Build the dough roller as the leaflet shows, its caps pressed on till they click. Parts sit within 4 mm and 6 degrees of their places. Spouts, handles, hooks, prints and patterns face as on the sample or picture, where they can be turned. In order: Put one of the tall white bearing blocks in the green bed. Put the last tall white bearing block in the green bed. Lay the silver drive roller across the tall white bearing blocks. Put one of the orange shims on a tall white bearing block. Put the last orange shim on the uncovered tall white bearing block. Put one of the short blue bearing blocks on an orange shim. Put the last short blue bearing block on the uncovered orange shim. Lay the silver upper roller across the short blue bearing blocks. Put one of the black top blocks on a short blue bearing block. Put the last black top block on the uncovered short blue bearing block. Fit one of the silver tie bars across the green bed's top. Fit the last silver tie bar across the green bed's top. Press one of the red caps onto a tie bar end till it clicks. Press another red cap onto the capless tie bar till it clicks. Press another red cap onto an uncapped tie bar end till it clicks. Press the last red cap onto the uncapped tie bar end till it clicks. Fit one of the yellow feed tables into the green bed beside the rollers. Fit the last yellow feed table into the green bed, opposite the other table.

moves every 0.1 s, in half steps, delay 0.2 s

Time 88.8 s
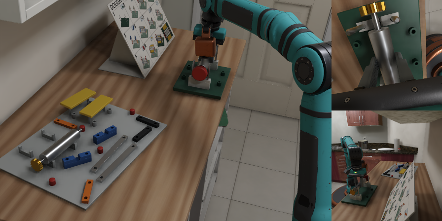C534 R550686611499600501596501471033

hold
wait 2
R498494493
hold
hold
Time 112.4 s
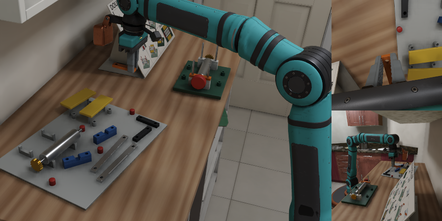C534 R488670562499600500461499408015

R606488591
R608490590500494500500
R606492589
R606494589501496499500
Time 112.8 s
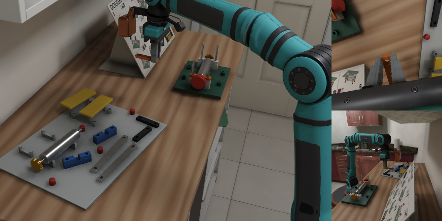C534 R507669578499600500464499407015

R606494589501496499500
R606496589501494499500
R606498589
R606500589501496499500
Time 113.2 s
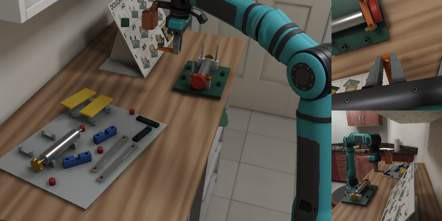C534 R525668593499600499467499406015

R606502589501496499500
R606504589501494499500
R605508587
R597510583
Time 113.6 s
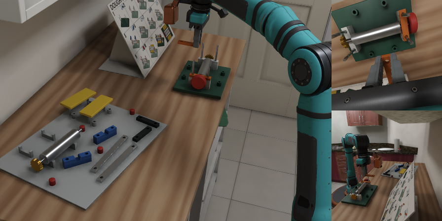C534 R541669607499600499469499405015

R588512572500498500500
R566514555
R544512535
R522508515
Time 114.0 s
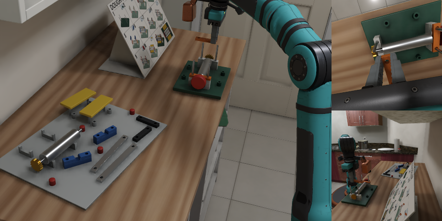C534 R558671621499600499471499404015

hold
R503500500
R501498499
hold
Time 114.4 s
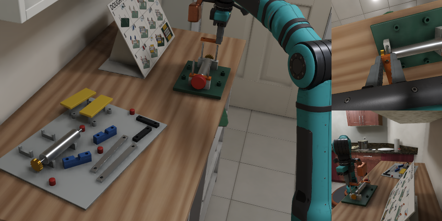C534 R562673625500600499471499404015

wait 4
R500496494
hold
hold
hold
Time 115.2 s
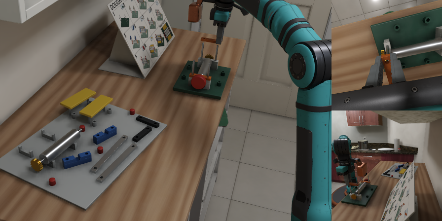C534 R562673625500600499471499404015

R500498497
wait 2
R500500497
R500502497
R500506497
R500508497
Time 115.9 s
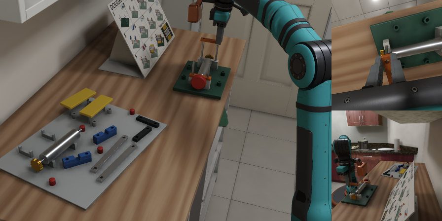C534 R561673624500600499471499404015

R501510499
R503512497
R503522497
R501534496
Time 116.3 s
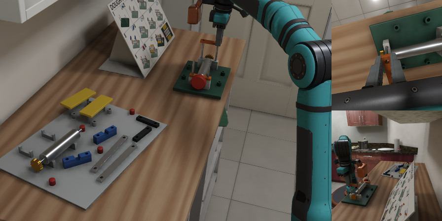C534 R561675625500600499471499404015

R500552497
R500562497
R500560497
R500546497
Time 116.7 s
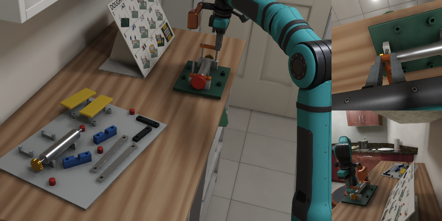C534 R562682624500600499471499404015

R500528497
R501516499503500500510
R501508499503500500506
hold
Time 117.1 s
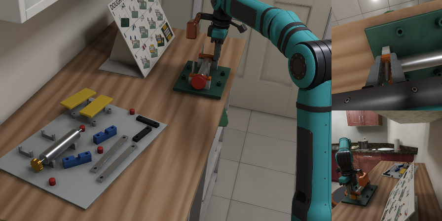C534 R561691624500600499471499404015

R501498496500500500500
R500496497
hold
hold
hold
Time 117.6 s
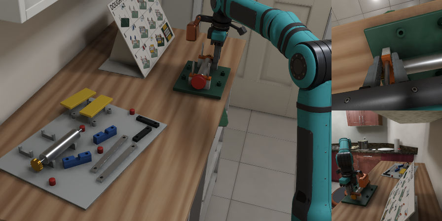C534 R561692625500600500471500404021

R501482496
R501466496
R503432497
R501408499
R500396497
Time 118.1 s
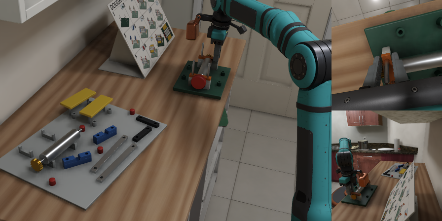C534 R561688624500600500471500404021

R497402492500500500540
R480420471500502500540
R461440448500502500540
R437462421500506500539
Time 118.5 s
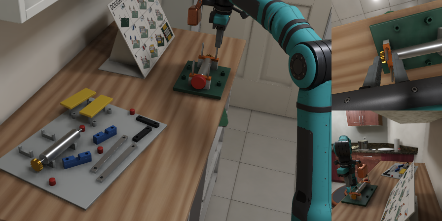C534 R561674624500600500471500404028

R423476403500508500500
R416490393500512500500
R413496391500512500500
R413504388499514501500
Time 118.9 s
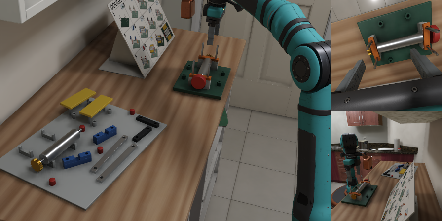C534 R550666611500600500468500405088

R413506388499512501500
R413510388499514501500
R413510391500514500500
R413514391500514500500
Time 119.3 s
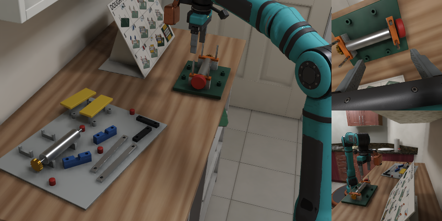C534 R537667595500600500461500408088

R413516391501512501500
R413518391500512503500
R413520391500514503500
R413520391499514501500
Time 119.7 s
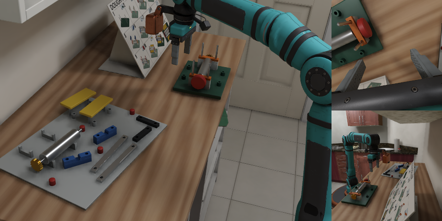C534 R522669576501600500454501411088

R413524391499514501500
R413524391499512501500
R414526392499512501500
R414526392500512500500
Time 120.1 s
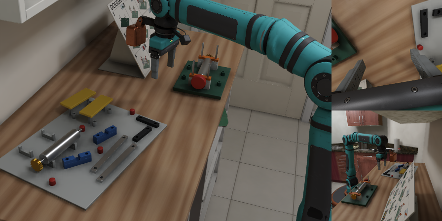C534 R504674556500600500446500416088

R414530392500514500500
R416532393499514501500
R416534393499514501500
R417538395499512501500
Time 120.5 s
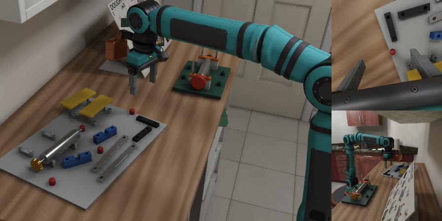C534 R491679540501600501440501420088

R417544398499512501500
R423550406499510501500
R434552418499508501500
R453546441
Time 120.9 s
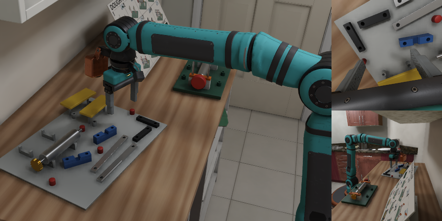C534 R475686520500600500434500425088

R473536464
R489522485
hold
hold
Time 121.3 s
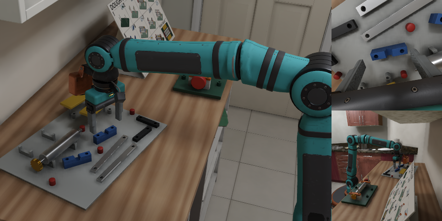C534 R466694510500600500432500427088

hold
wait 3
R503498503
hold
hold
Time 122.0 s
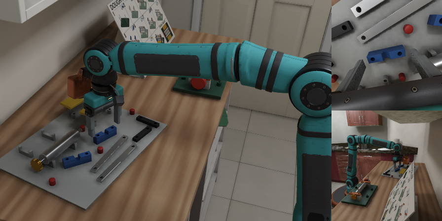C534 R466695509500600500432500427088

hold
hold
R503506500
R503514500
R503522500
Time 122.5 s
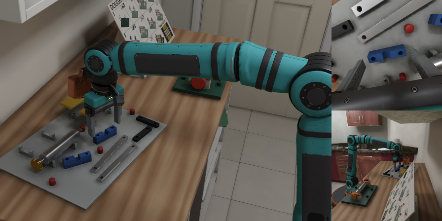C534 R466696510500600500432500427088

R501520499
R501516499
R501512499
R503508500
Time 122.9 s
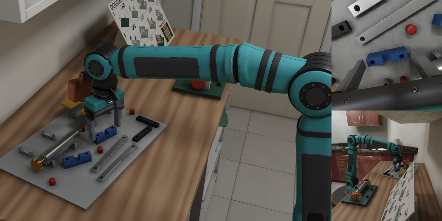C534 R466699510500600500432500427088

R503506500500500500460
R503500500500500500460
R503496500500500500460
R500496500500500500490
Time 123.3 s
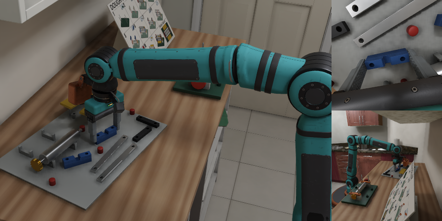C534 R466701510500600500432500427078

R500496500501500501490
R501498499501500501490
R503498500
hold
hold
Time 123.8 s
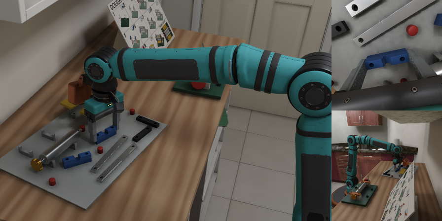C534 R466701510500600500432500427078

hold
R503486500
R507474504500502500500
R519456518500506500500
R537442537500510500500
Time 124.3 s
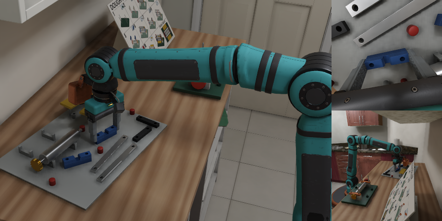C534 R466701510500600500432500427078

R558436558500520500500
R574434576500530500500
R586440587500538500500
R591446591500542500500
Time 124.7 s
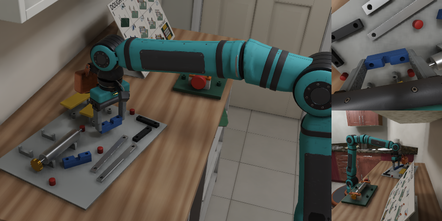C534 R473691517499600500426500433078

R592454592500542497500
R594458593501542499500
R594460596501542499500
R594462596500542500500
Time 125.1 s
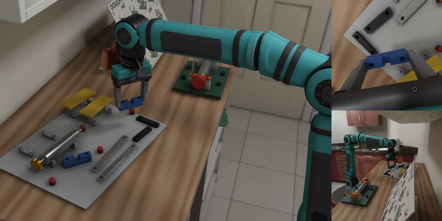C534 R486683530499600500413499450078

R594464596500542500500
R594468596501540499500
R596470596501542499500
R596472596501542499500
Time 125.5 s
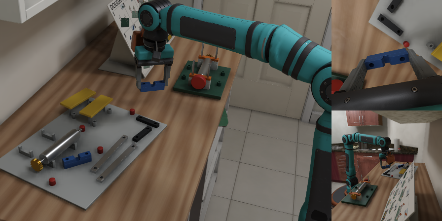C534 R504676549499600499403499476078

R596474596500542497500
R595476598501540499500
R595480598501542499500
R595482598501540499500
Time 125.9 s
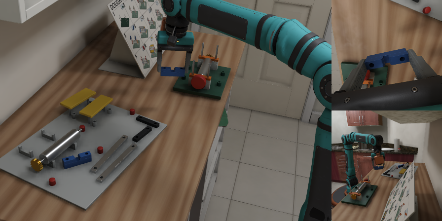C534 R520671565499600499400499501078

R591488591501534499500
R582494583500526497500
R561502561500516500500
R540508539
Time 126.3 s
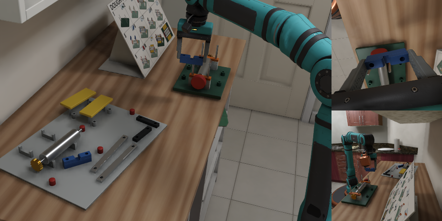C534 R534669580499600499402499521078

R519508518
R507502507501500499500
hold
R501498499
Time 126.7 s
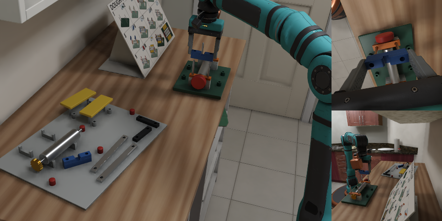C534 R543670589499600499404499528078

hold
hold
hold
hold
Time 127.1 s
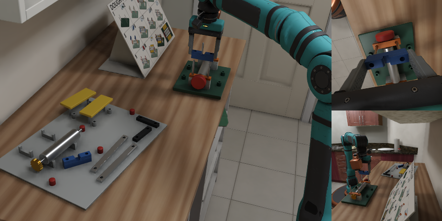C534 R543670589500600500404500528078

hold
R498496496
R500496494
hold
R501498496
hold
R500498497
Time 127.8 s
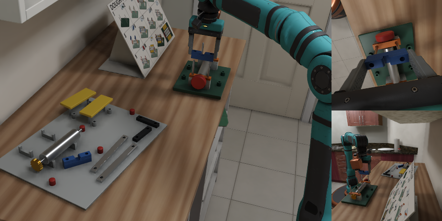C534 R543670589500600500404500528078

hold
R500500497
R500506497
R500514497
R500522497
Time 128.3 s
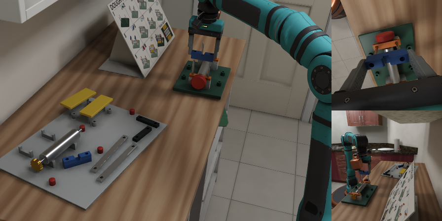C534 R543670589500600500404500528078

R501536496
R501552499
R501560499
R501556499
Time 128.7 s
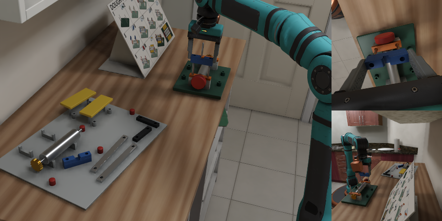C534 R543675589500600500404500528078

R500542497
R501526496
R501514496500500500510
R501504496500500500506
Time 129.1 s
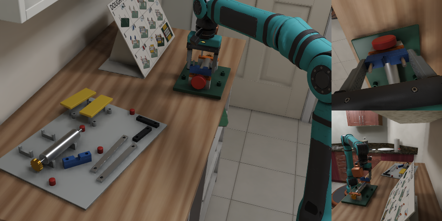C534 R543685589500600499404500528078

hold
hold
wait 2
R501484499
R501468499
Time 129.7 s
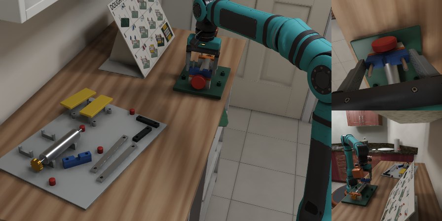C534 R543686589500600499404500528084

R498440496
R494422489500502500500
R476418467500504500500
R455428443500508500500
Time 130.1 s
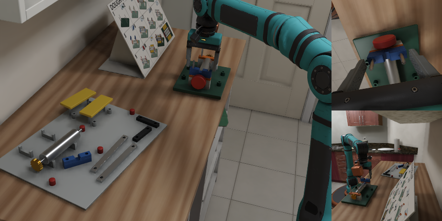C534 R543680589500600499404500528084

R432450414500514500500
R420468400500520500460
R414484392500522500460
R413496391500524500460
